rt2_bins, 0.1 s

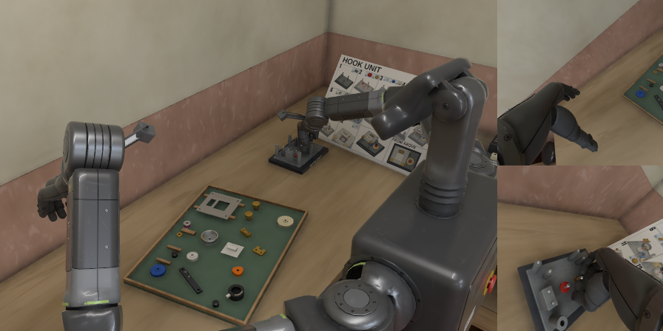R 580 -510 30, 5 4 -100, 64 -77 0, 6, tips 18 31 106, 19 61 108, 7 45 65, -10 41 58, -22 41 52. L 480 333 326, 0 0 -100, -100 0 0, 96, tips 15 12 123, 21 -106 124, 4 -106 125, -13 -107 122, -28 -104 102. Base. Camera -129 634 845, 53 -65 -55, -78 -63 -1

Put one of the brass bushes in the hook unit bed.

0 128 128 136 128 128 128 237 128 128 128 128 128 128 128 128 128 128 128 128 128 128 128 128 128 128 128 128 128 0 128 128 128 128 128 128 128 128 128 128 128 128 128 128 128 128 128 128
